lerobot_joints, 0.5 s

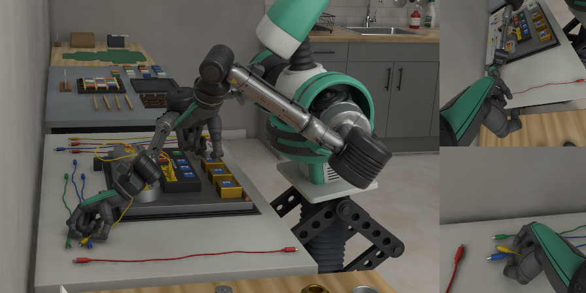R joints 88 -1 -100 65 33 -60 128, 638 153 2, 26 47 -84, 88 -48 0, 12, tips 17 28 106, 18 66 108, 6 44 74, -10 40 66, -21 39 60. L joints 74 80 -32 101 114 -107 -41, 401 372 262, -14 16 -98, -32 93 20, 11, tips 17 -28 107, 17 -66 108, 6 -43 74, -10 -40 66, -21 -39 59. Torso joints 196. Base. Camera 705 1623 680, -24 -93 -29, -97 24 4
{"right_j1.pos": 87.7, "right_j2.pos": -1.5, "right_j3.pos": -99.5, "right_j4.pos": 64.9, "right_j5.pos": 33.1, "right_j6.pos": -60.0, "right_j7.pos": 127.7, "right_grip.pos": 12, "right_thumb_x.pos": 17.4, "right_thumb_y.pos": 28.2, "right_thumb_z.pos": 105.9, "right_index_x.pos": 17.7, "right_index_y.pos": 66.2, "right_index_z.pos": 107.9, "right_middle_x.pos": 6.5, "right_middle_y.pos": 43.6, "right_middle_z.pos": 74.2, "right_ring_x.pos": -9.7, "right_ring_y.pos": 40.1, "right_ring_z.pos": 66.0, "right_little_x.pos": -21.0, "right_little_y.pos": 38.7, "right_little_z.pos": 59.6, "left_j1.pos": 73.5, "left_j2.pos": 79.6, "left_j3.pos": -32.1, "left_j4.pos": 100.9, "left_j5.pos": 114.3, "left_j6.pos": -106.7, "left_j7.pos": -40.5, "left_grip.pos": 12, "left_thumb_x.pos": 17.3, "left_thumb_y.pos": -28.5, "left_thumb_z.pos": 106.6, "left_index_x.pos": 17.4, "left_index_y.pos": -65.9, "left_index_z.pos": 107.7, "left_middle_x.pos": 5.9, "left_middle_y.pos": -43.5, "left_middle_z.pos": 73.9, "left_ring_x.pos": -9.6, "left_ring_y.pos": -40.1, "left_ring_z.pos": 66.0, "left_little_x.pos": -21.0, "left_little_y.pos": -39.1, "left_little_z.pos": 59.4, "t1.pos": 195.7, "forward.pos": 0.0, "left.pos": 0.0, "turn_left.pos": 0.0}

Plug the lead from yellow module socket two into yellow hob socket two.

{"right_j1.pos": 85.7, "right_j2.pos": -1.6, "right_j3.pos": -97.4, "right_j4.pos": 64.0, "right_j5.pos": 31.1, "right_j6.pos": -60.2, "right_j7.pos": 126.3, "right_grip.pos": 12, "right_thumb_x.pos": 17.4, "right_thumb_y.pos": 28.0, "right_thumb_z.pos": 105.9, "right_index_x.pos": 17.0, "right_index_y.pos": 66.4, "right_index_z.pos": 108.3, "right_middle_x.pos": 6.5, "right_middle_y.pos": 43.7, "right_middle_z.pos": 73.6, "right_ring_x.pos": -9.7, "right_ring_y.pos": 40.2, "right_ring_z.pos": 65.8, "right_little_x.pos": -20.7, "right_little_y.pos": 38.7, "right_little_z.pos": 59.6, "left_j1.pos": 73.6, "left_j2.pos": 79.4, "left_j3.pos": -32.1, "left_j4.pos": 100.7, "left_j5.pos": 114.1, "left_j6.pos": -106.8, "left_j7.pos": -40.6, "left_grip.pos": 12, "left_thumb_x.pos": 17.2, "left_thumb_y.pos": -28.5, "left_thumb_z.pos": 106.8, "left_index_x.pos": 17.3, "left_index_y.pos": -65.3, "left_index_z.pos": 107.7, "left_middle_x.pos": 5.8, "left_middle_y.pos": -43.8, "left_middle_z.pos": 73.7, "left_ring_x.pos": -9.7, "left_ring_y.pos": -40.3, "left_ring_z.pos": 65.4, "left_little_x.pos": -20.7, "left_little_y.pos": -39.1, "left_little_z.pos": 59.4, "t1.pos": 195.5, "forward.pos": 0.0, "left.pos": 0.0, "turn_left.pos": 0.0}
